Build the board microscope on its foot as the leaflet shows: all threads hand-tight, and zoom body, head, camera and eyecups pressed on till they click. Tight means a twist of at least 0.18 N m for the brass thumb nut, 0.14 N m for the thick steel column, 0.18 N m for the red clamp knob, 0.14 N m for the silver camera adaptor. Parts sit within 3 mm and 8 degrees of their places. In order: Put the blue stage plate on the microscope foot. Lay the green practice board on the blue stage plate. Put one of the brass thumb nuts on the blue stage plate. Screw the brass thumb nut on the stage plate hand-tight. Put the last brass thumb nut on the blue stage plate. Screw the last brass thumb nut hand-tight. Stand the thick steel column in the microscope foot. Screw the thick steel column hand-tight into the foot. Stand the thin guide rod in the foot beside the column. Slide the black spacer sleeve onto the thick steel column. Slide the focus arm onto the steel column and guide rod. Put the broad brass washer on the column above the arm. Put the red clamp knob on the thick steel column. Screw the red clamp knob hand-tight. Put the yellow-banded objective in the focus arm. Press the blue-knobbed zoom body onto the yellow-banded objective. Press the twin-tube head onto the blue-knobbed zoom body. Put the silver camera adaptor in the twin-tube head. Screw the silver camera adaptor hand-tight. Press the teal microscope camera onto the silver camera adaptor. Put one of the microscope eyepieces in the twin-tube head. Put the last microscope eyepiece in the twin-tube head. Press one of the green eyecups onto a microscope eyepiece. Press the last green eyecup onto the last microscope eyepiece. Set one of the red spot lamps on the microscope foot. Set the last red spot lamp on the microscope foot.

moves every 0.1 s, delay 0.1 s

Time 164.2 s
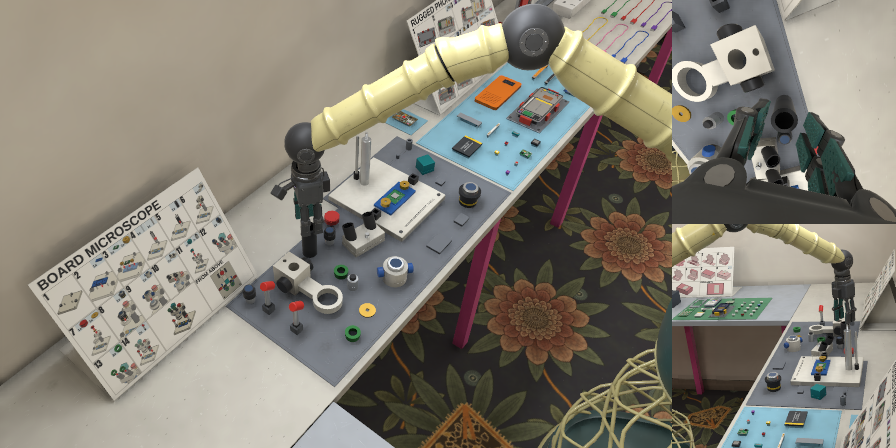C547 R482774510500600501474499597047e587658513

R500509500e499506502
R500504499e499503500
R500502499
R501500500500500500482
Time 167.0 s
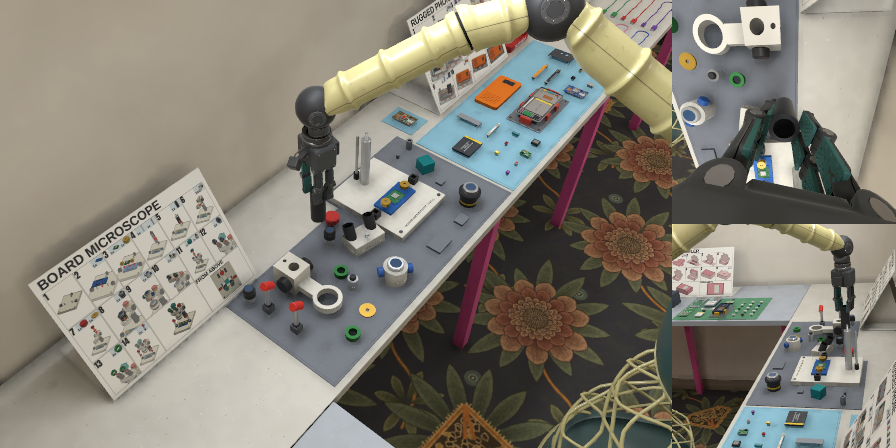C547 R491753524499600500436499577034e601646527

R525468540500463500500
R526468541500463499500
R524468540501463499500e533497536
R524469540501463500500
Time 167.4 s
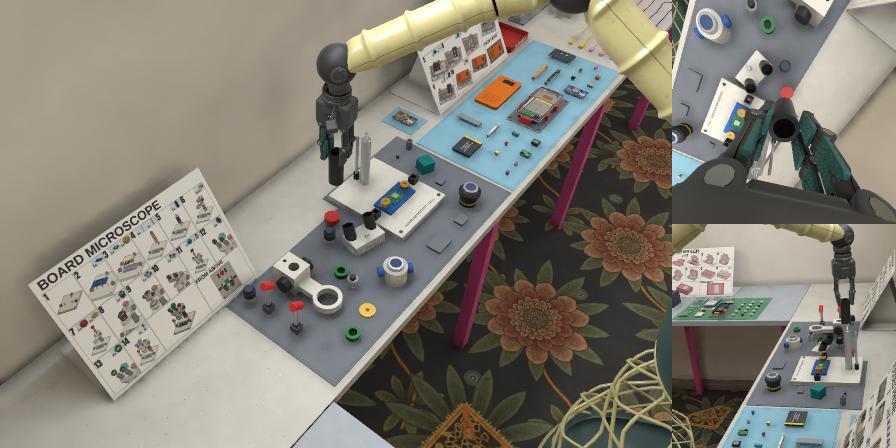C547 R501739541499600500405499531034e615643544

R524469540500463500500
R525469540500463500500
R524472539501464499500
R521481535501467499500
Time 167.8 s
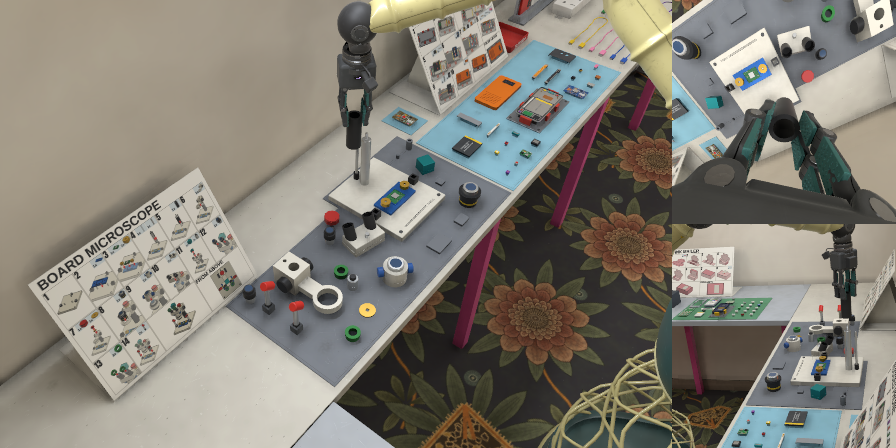C547 R512726559499600500403499476034e630643557

R517492528500473499500e519511522
R511506518500483500500
R506515509500491500500
R503517503
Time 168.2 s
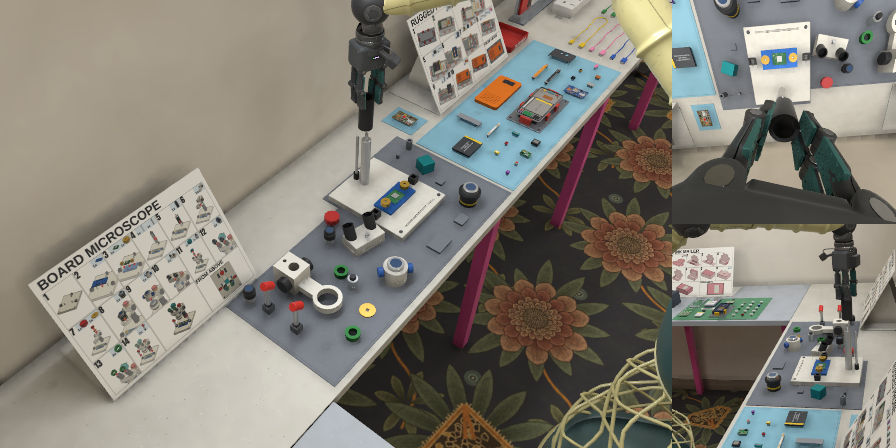C547 R518727568499600500414499449034e636647564

R500513499
R500509499
R500505499
hold
